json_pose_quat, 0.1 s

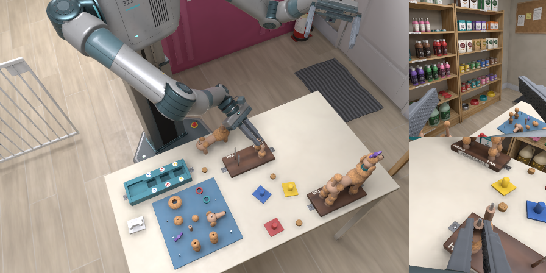R 554 176 892, 75 22 -62, 28 -96 0, 13. L 594 390 1338, 58 -81 -7, -80 -59 13, 128. Base. Camera 1036 -337 2018, -48 26 -84, 58 81 -8
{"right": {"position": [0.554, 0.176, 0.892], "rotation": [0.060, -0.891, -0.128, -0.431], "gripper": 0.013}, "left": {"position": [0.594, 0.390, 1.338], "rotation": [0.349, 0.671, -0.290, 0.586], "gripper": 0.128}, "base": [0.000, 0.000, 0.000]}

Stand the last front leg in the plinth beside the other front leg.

{"right": {"position": [0.554, 0.176, 0.890], "rotation": [0.061, -0.892, -0.129, -0.430], "gripper": 0.029}, "left": {"rotation": [0.349, 0.671, -0.291, 0.586]}}
